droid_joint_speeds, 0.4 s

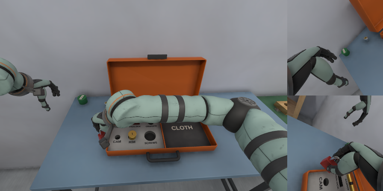R joints 86 28 -67 105 76 -78 69, 451 113 90, 3 4 -100, 63 78 5, 11, tips 13 26 104, 17 50 105, 4 50 105. L joints 81 86 -65 113 88 -72 74, 550 301 160, 6 0 -100, -100 1 -6, 60, tips 13 -3 105, 18 -76 106, 3 -76 106. Torso joints 220. Base. Camera 165 -4 492, 76 -6 -64, -6 -100 1

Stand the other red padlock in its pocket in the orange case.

[0.07, -0.03, -0.06, -0.10, -0.10, -0.36, 0.77, 1.00, 0.000, 0.000, 0.000, 0.000, 0.000, 0.000, 0.000, 0.000, 0.000, 0.00, 0.00, 0.00, 0.00, 0.00, 0.00, 0.00, 0.26, 0.000, 0.000, 0.000, 0.000, 0.000, 0.000, 0.000, 0.000, 0.000, 0.000, 0.000, 0.000, 0.000]
